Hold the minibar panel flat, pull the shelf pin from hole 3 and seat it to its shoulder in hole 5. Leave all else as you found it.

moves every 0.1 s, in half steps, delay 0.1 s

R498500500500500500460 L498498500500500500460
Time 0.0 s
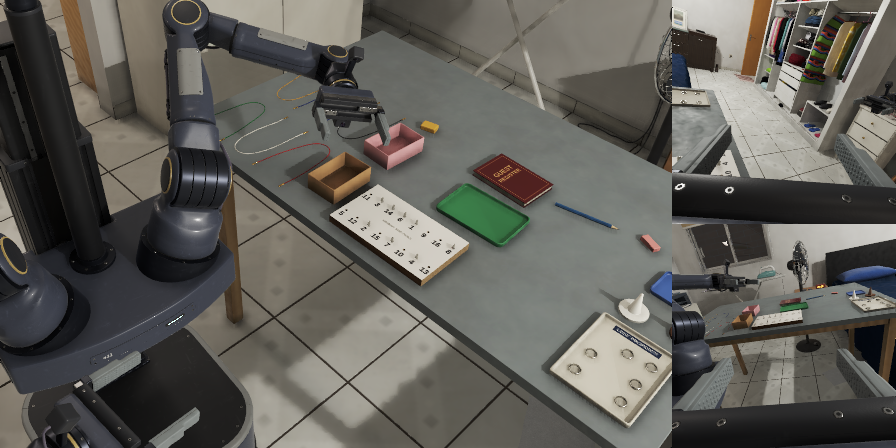C543 R455695384564514575575509434110e369645384 L521686514520509402404480479110e433665580

R504500511495500503460 L502500502504502501460
R512502524490500509460 L508502503510504500460
R525504547484500511500 L512504504516504499500
R536508565479500515460 L512506504518504499460
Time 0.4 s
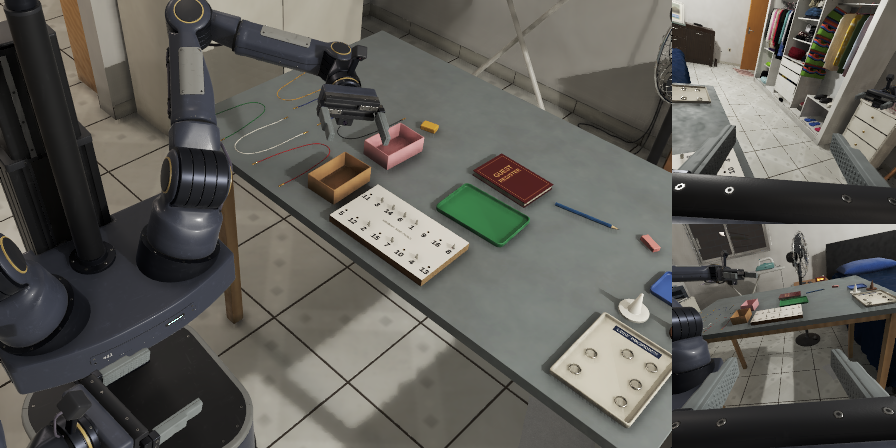C543 R458696389563523574574509434083e370642388 L523686514518516403404481479086e436662579

R545508581477500518460 L517510505520506499460
R546508587477502518460 L523514508523508498460
R546508587477502518461 L525514508525508498460
R546510587477500518500 L525516508525508498460
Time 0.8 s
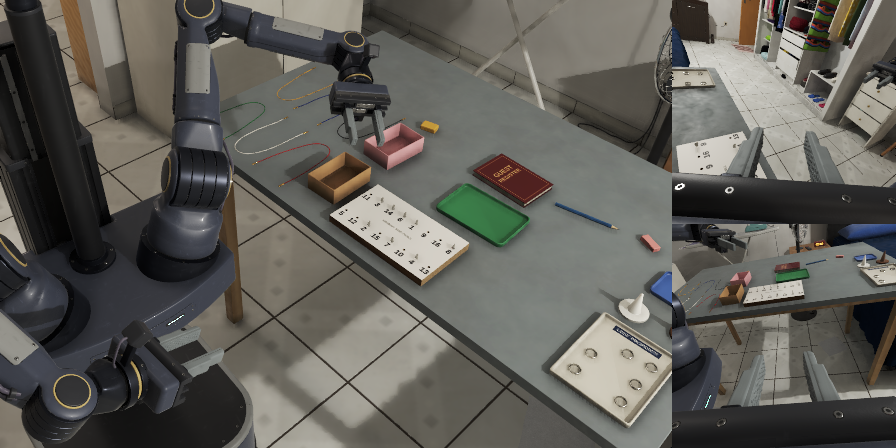C543 R469698408559544568573508432026e372635398 L527689516513532406403486482029e443657576

R548512589477500518500 L527520507527510498471
R548510587479502519500 L527522509525510498500
R547510585479502517500 L525524508525508498500
R546512587479500515500 L525524508525508498500
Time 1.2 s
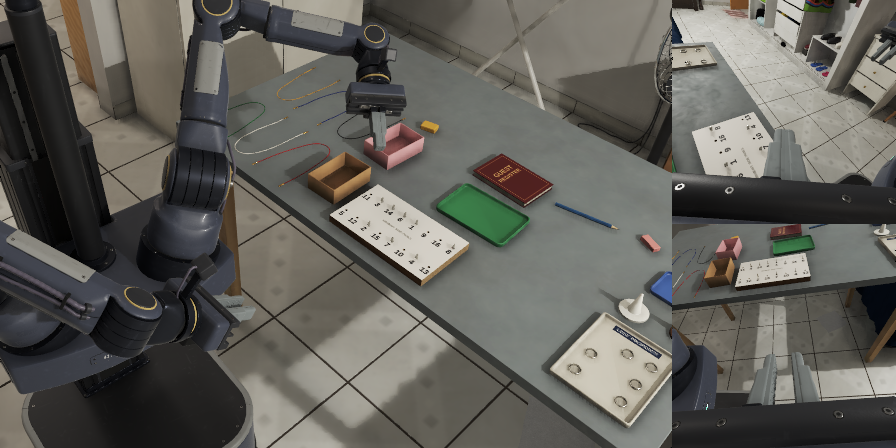C543 R480701427552562559572506431016e380631405 L534695518507549413401490486000e453652572

R547512585481500515500 L523524508523508498500
R547512585484500513500 L523526508521508495500
R546512589484500511500 L521528508521508495500
R545512585486502510500 L519528507519508497500
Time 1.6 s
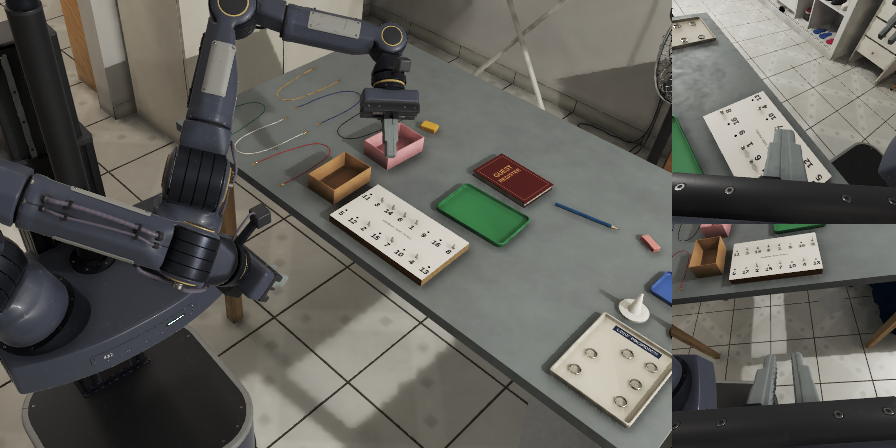C543 R491704447544575550571505430016e393630415 L539701520503563422401494492000e461650569

R545512585488502508500 L519528507519508497500
R548512589491500507500 L519528507519510497500
R548514589491500505500 L519528507517510497500
R546514587493500505500 L517530507514508498500
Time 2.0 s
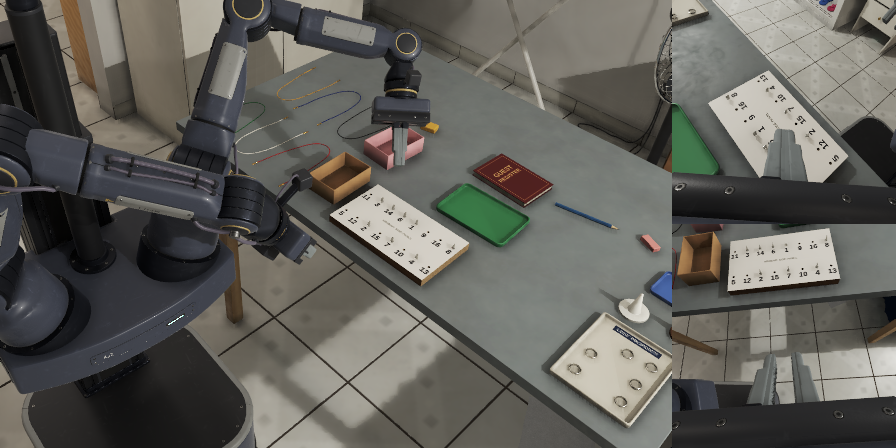C543 R502707466539581543571503430016e406632429 L544708521499573431400497498000e468651567

R546514587495500503500 L515530507512508498500
R548516589 L513532506513508496500
R549516585 L513530506513508496500
R548518587 L512528504511508498500
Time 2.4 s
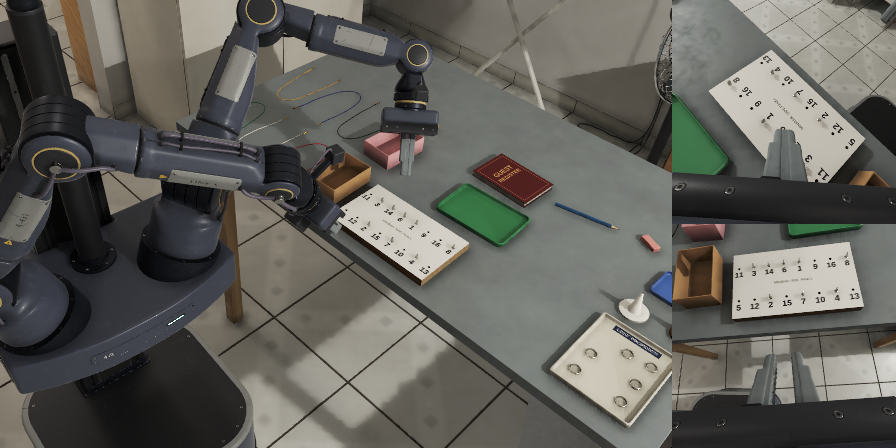C543 R513711486538583541571503430016e418639442 L548715523496579439400498505000e474653566

R548518587501500496500 L510528504509508497500
R548520589501500494500 L509528506509508497500
R550524590503502494500 L508526503509508497500
R549526585505502495500 L506522503507506497500
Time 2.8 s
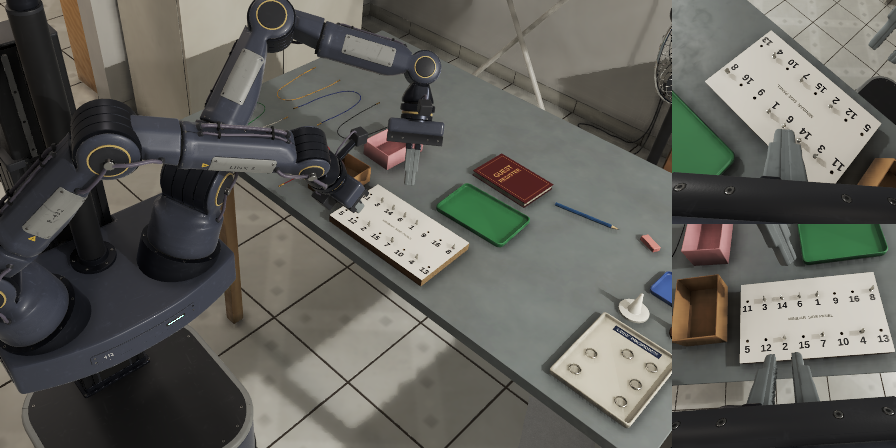C543 R524716505540582542571502429016e429649456 L550721524493583444401499511000e478656566

R545526583505500493500 L504518503504506499500
R542528576503500492500 L502518502504506499500
R537528567505500493500 L500514500502506498500
R528526549505500493500 L500510500500504500500
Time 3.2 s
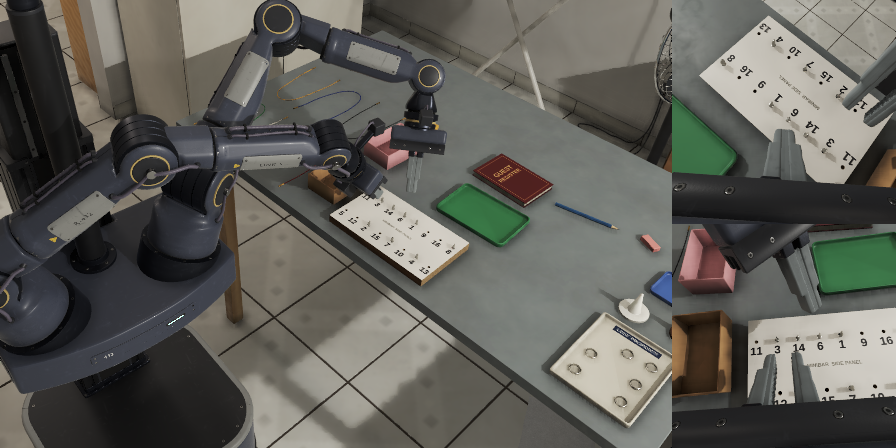C543 R534723523543579544571501429016e437664467 L552726524492584447401500515000e481658567

R519520534506500491500 L498506500498504500500
R512514522506502491500 L498504500
R506506511505502495500 L498502500
hold
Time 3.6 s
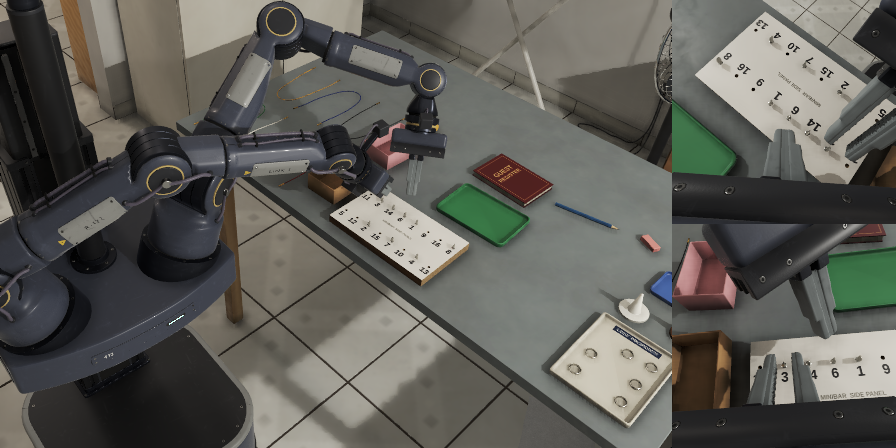C543 R538727528547575547570500429016e439669470 L552727524491584447401500517000e481660567

hold
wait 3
R496496499 L496496499
hold
hold
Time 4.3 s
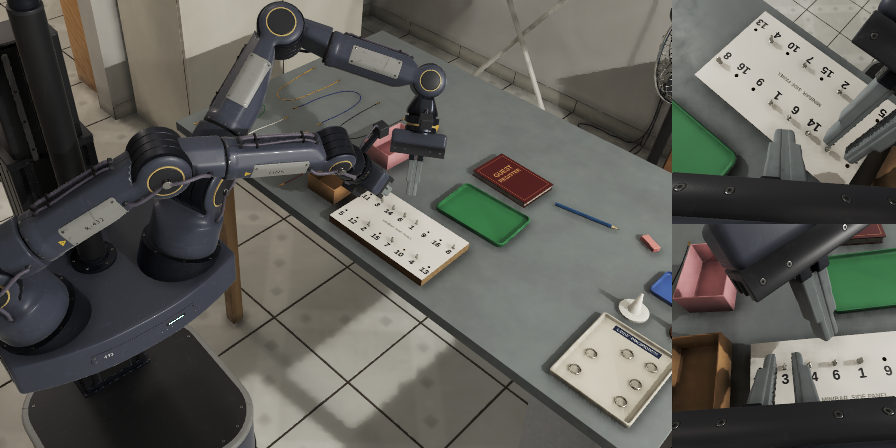C543 R538726528547575547570500429016e439669470 L552727524491584447401500517000e481659567

hold
R501512504500498498500 L497518493
R505524509 L494534487
R505528507 L495534491500502500500
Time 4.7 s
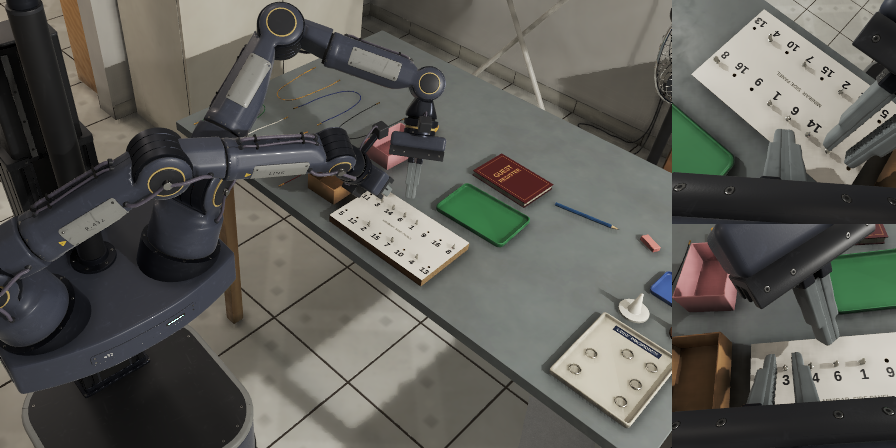C543 R538729529547574547571500429016e440671470 L551731523491584446401500517000e482661568

R501520504 L496522497
R498514500 L498516500
R498510500 L498516500
hold
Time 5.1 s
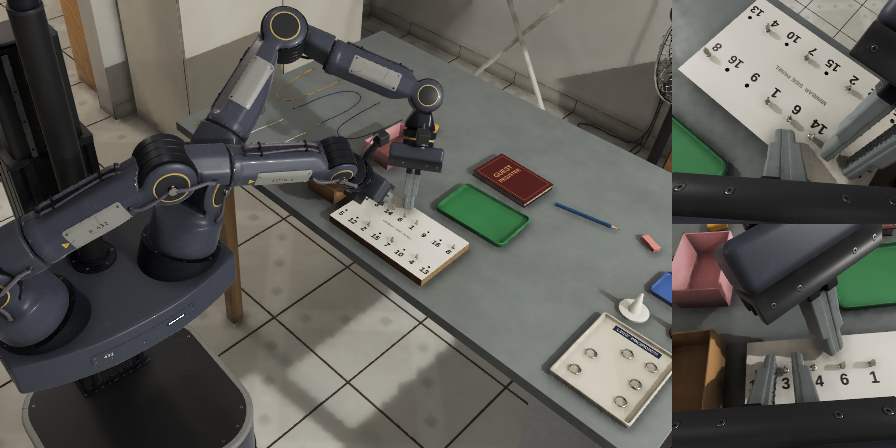C543 R539733530548574547571500429016e440674471 L551735522490584446402500518000e483663569

L498510500
hold
R498500500500500500484
hold
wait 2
